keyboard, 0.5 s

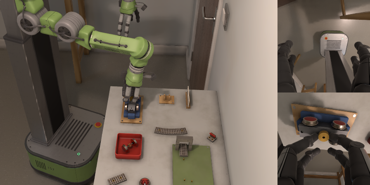R -37 1071 1147, -21 98 -2, 10 0 -100, 21, tips 18 -18 148, 18 19 147, -18 16 147, -18 -16 147. L -43 988 1567, 0 100 0, -38 0 -93, 126, tips 18 74 147, 18 -74 147, -18 -74 147, -18 74 147. Base. Camera 1148, 0 67 74, 100 -1 0

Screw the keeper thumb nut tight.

R> f1 w7 e25 x17 thumb 0 11 -3 index 0 -15 -5 middle 0 -9 -5 ring 0 9 -5
